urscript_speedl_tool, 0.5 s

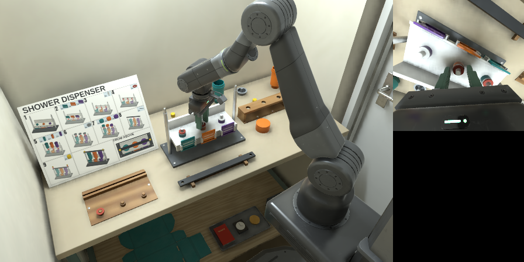R -3 797 928, 0 100 0, -52 0 -86, 38. Base. Camera 907, -2 67 74, 100 3 0

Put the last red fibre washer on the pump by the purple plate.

speedl(in_tool([0.001, 0.010, -0.075, 0.00, 0.00, 0.00]), a=5)
rq_move(160)
set_base([0.000, 0.000, 0.000])
